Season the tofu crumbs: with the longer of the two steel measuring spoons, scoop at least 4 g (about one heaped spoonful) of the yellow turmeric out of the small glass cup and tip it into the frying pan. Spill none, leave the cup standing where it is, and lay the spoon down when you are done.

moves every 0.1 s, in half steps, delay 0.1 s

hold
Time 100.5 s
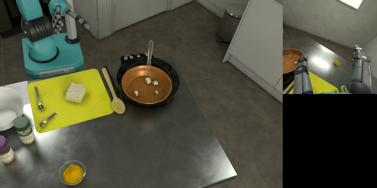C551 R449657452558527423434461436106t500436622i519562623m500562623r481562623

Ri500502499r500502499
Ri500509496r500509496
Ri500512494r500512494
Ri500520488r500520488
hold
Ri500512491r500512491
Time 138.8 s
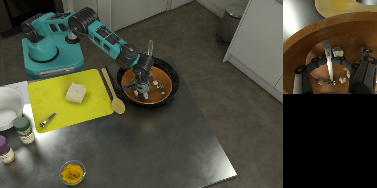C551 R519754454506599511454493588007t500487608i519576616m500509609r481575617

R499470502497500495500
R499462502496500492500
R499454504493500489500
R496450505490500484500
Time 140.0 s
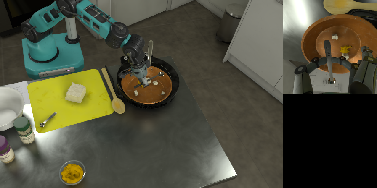C551 R518735455524597500454511588007t500487608i519576616m500509609r481575617

R490496499503512499500
R481494500504522499500
R475492500506530502500
R468490501508538502500
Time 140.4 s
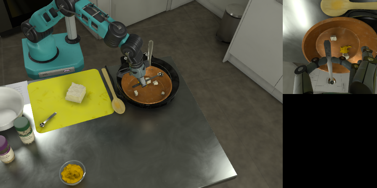C551 R515734455524597499465509593007t500487608i519576616m500509609r481575617

R465488499508542502500
R463488499508544502500
R464490501508546500500
R464494501508546500500
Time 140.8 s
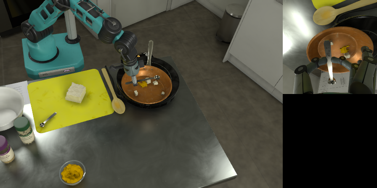C551 R507732455522598498496503600007t500487608i519576616m500509609r481575617

R465494499508546502500
R465496499508546502500
R466496500508546500500
R466498500508546500500
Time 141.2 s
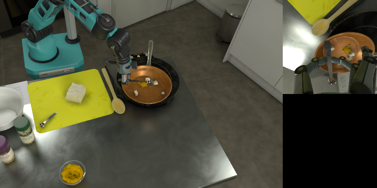C551 R500731455520598496531497595007t500487608i519576616m500509609r481575617

R466500500506546502500
R467500498506546502500
R469500499506546500500
R470502497506546500500
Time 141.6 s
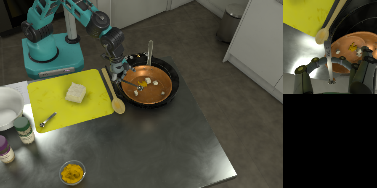C551 R492731455518598494562493578007t500487608i519576616m500509609r481575617

R470502497504546499500
R472504495504546499500
R472504495506546500500
R472504495506546500500
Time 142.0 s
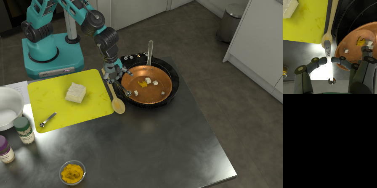C551 R486731454516598492585490552007t500487608i519576616m500509609r481575617

R473506493504546499500
R475508492504546499500
R476508490504546499500
R476510490504546499500
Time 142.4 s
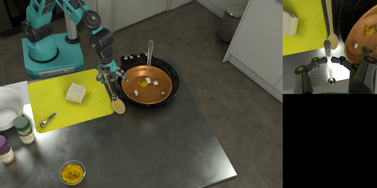C551 R480733452514599491597488519007t500487608i519576616m500509609r481575617

R476512490503546499500
R476514490502546501500
R476518488504546501500
R479522487504546501500
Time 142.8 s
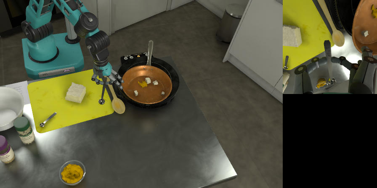C551 R475736450510599489598488484007t500487608i519576616m500509609r481575617

R481526488502546501500
R483530488502546501500
R483534488502546501500
R483536486501546503500
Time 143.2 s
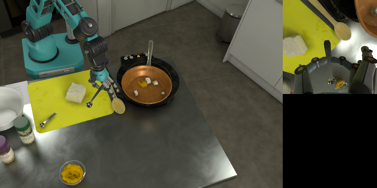C551 R471742447506599488586489451007t500487608i519576616m500509609r481575617

R481538486501546503500
R483540486501546503500
R481540486501546503500
R481542486501546503500
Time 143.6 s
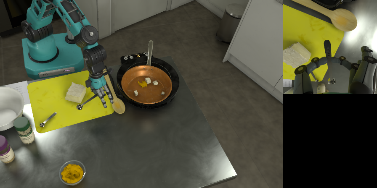C551 R467750444500599488564491424007t500487608i519576616m500509609r481575617

R481542486501546503500
R481544486501546503500
R480544485499544502500
R483540488499538502500
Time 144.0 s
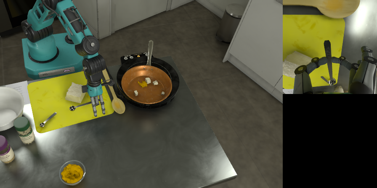C551 R462759441495599490534493406007t500487608i519576616m500509609r481575617

R486536491499530502500
R492532493499520502500
R495528496499510502500
R498522499500504500500
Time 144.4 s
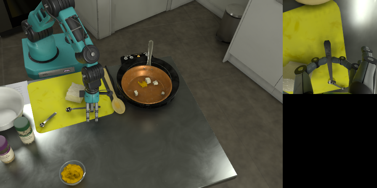C551 R460767440491599491515493401007t500487608i519576616m500509609r481575617

R500516500
R500510500
R500506500
R500504500
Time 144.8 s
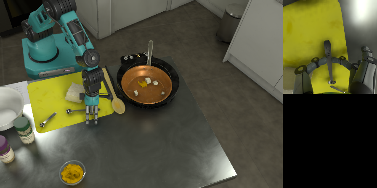C551 R459770439491599492514493401007t500487608i519576616m500509609r481575617

hold
hold
hold
Rt500501499m500498499
Rt500500499m500499500
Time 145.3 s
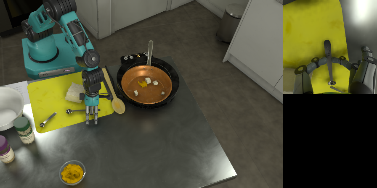C551 R459771439491599492514493401007t500487608i519576616m500509609r481575617

R500502500t500499500m500501500
hold
Rt500498500m500502500
Rt500498500i500501500m500503500r500501500
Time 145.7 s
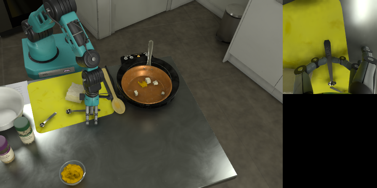C551 R459771439491599492514493401009t500486608i519576616m500509609r481575617

R504498499t500495500i500505497m500507500r500505496
R510496501t500494500i500506496m500508500r500508494
R516492503t500495500i500507495m500507500r500507494
R520492504t500497500i500506495r500507494
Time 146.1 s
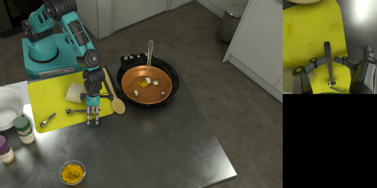C551 R461770440491599491514493401021t500481608i519581612m500516609r481580614

R516494503
R512496502i500503498
R506496500r500502498
Rr500502498
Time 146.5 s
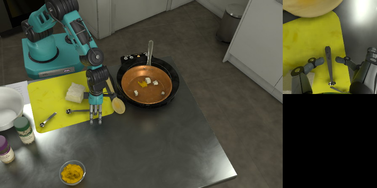C551 R464769440491599491514493401024t500480607i519586609m500518609r481583612

hold
Rr500504496
hold
R499504502
R501510503500498500500
R501512503499496502500
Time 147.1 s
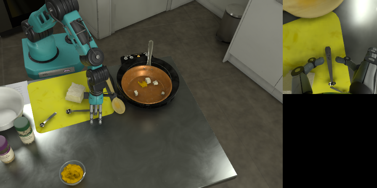C551 R464770440491599492515493401024t500480608i519586609m500518609r481582612

R501510503
R499510502500498500500
R500510500
R500510500
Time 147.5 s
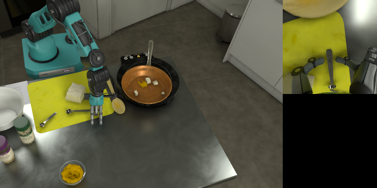C551 R464772441491599491517493402024t500480607i519586609m500518609r481582612

R500500500
hold
hold
R500500500
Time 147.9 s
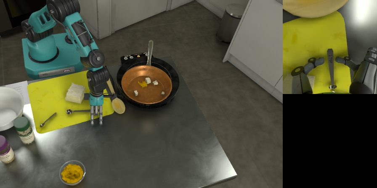C551 R464772441491599491517493402024t500480607i519586609m500518609r481582612

Rt500500501
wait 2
Rt500502500m500498500
Rt500505500m500495500
hold
Rm500495500
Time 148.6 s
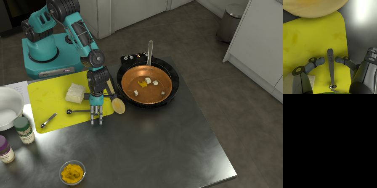C551 R464772441491599491517493402017t500483608i519586609m500515609r481582612

Rt500503500m500495500
Rm500495500
Rt500503500m500495500
Rt500503500m500495500
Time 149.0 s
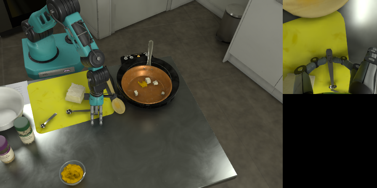C551 R464772441491599491517493402010t500486608i519586609m500510609r481582612

Rt500504500m500495500
Rt500500499m500498498
Rt500501498i500497502m500496497r500502498
Ri500496504r500501500
Rt500503499i500495504m500496498r500499500
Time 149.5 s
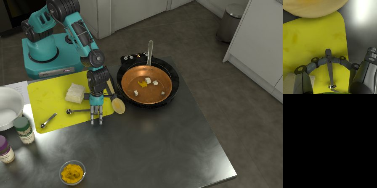C551 R464772441491599491517493402008t500486607i519584610m500509609r481581613

Ri500495504
Ri500495504r500498501
R500500500i500496503r500496503
R500496500
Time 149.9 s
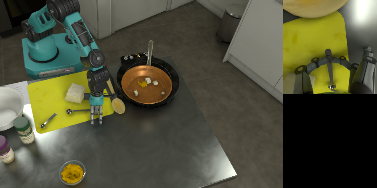C551 R464771441491599491517493402007t500487607i519579615m500509609r481580614

R500492500
R501482498
R502472494499500497500
R503456484498502493500
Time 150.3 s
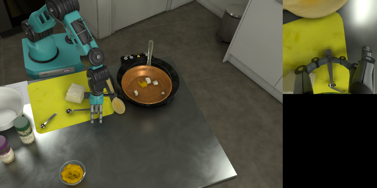C551 R464768440492599491517492402007t500487608i519578615m500509609r481577616

R502444473495504488500t500502499i500499501r500499501
R505434458491506481500
R508430442489506476500
R510430428488508473500i500501499
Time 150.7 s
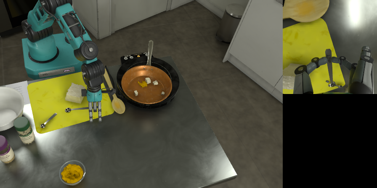C551 R466754431505599485511485402007t500487608i519577616m500509609r481576617

R511436419486508471500
R509442413485508468500i500502498r500501499
R508448408483510467500i500499500
R509454406484510465500
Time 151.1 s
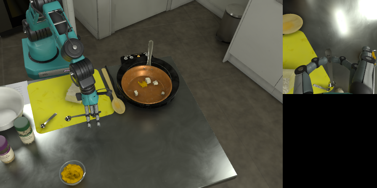C551 R468741412525593473500472404007t500487608i519578615m500509609r481576616

R509460406484510465500i500498502r500499500
R506462401484510465500
R506462401484510465500
R503466403484510465500i500502499
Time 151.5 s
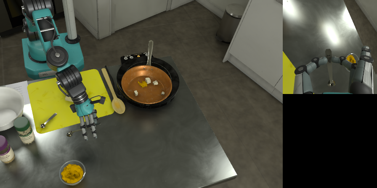C551 R470732391545580460484463408007t500487608i519577616m500509609r481575616

R502470400482510463500i500503497
R500478399483510461500
R498488401484510459500
R497500415486510464500
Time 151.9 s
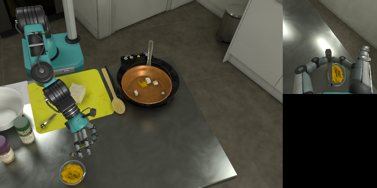C551 R471727369561559448467459415007t500487608i519576616m500509609r481575616

R497506430489508469500
R500506452490504478500
R499508470494504486500
R500504487
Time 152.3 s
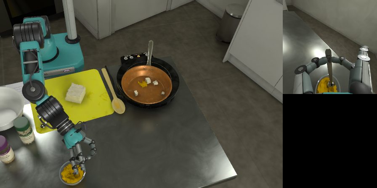C551 R470728358568545442456461419007t500487608i519576617m500509609r481575616

hold
hold
hold
R500504500
R499510497500502500500
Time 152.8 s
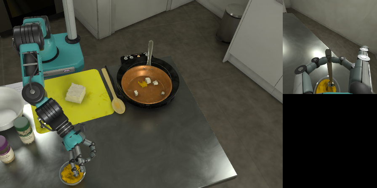C551 R470728357568544441455461419007t500487608i519576617m500509609r481575616

R499518497498504499500
R499524497497506501500
R499530496497508501500
R501530496497510501500
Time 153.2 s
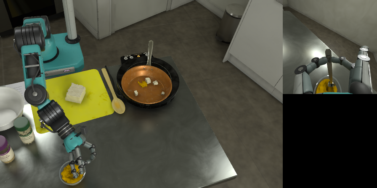C551 R470733356565543438452460422007t500487608i519576617m500509609r481575616

R501532498497510503500
R503528499498508506500
R504526501500504508500
R505524504503500509500
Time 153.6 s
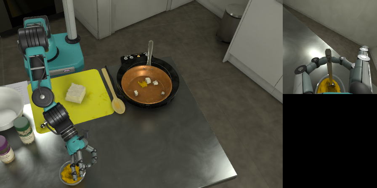C551 R470739356560545434450457425007t500487608i519576617m500508609r481575616

R504524508507494513500
R505522512509488518500
R503518516511484518500
R505518518511480518500
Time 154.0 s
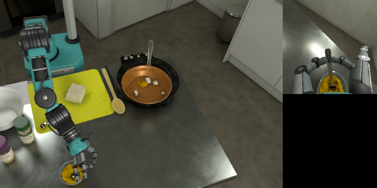C551 R471744359559556441461456419007t500487608i519576617m500508609r481575616

R502516520511476518500
R504512522511472518500
R501508523510472520500
R503508524510474522500
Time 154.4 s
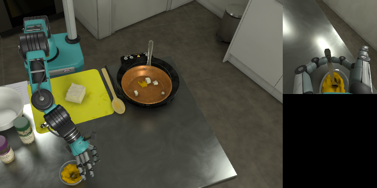C551 R472747364560568458484459410007t500487608i519576617m500508609r481575616

R504506522510474522500
R504506522510474522500
R502506521507476523500
R503504524503474524500
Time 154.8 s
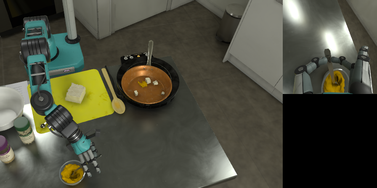C551 R473749369554580474508464407007t500487608i519576617m500508609r481575616

R500506525501474523500
R500506525500472521500
R499508525500472521500
R496508526497474522500
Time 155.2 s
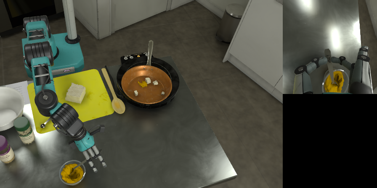C551 R472750374544588484532468411007t500487608i519576617m500508609r481575616

R496508526495474523500
R493508523497474524500
R491510520497474524500
R491508520497474524500
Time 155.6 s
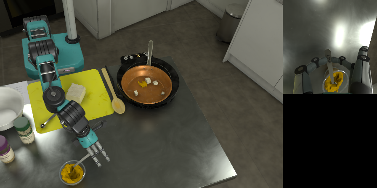C551 R471752379531594488554473421007t500487608i519576617m500508609r481575616

R491506520499474525500
R488506517499474525500
R487506515497476524500
R487504515496476526500
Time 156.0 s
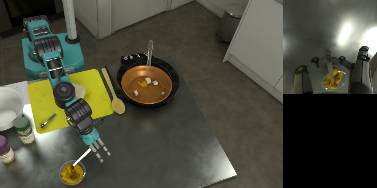C551 R468754383516598491572483433007t500487608i519576617m500508609r481575616

R486502512496476526500
R486498510497478524500
R487496508498482518500
R489494507498484514500
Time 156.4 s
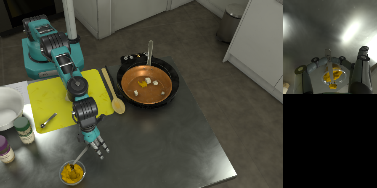C551 R465754386501600491584494446007t500487608i519576617m500508609r481575616

R491496503499488510500
R495498503498492508500
R497500501499496504500
hold
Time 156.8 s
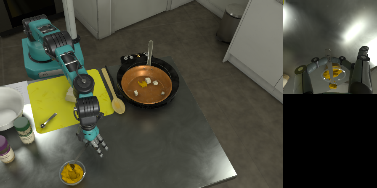C551 R463753386496599489588498452007t500487608i519576617m500508609r481575616

hold
hold
hold
hold
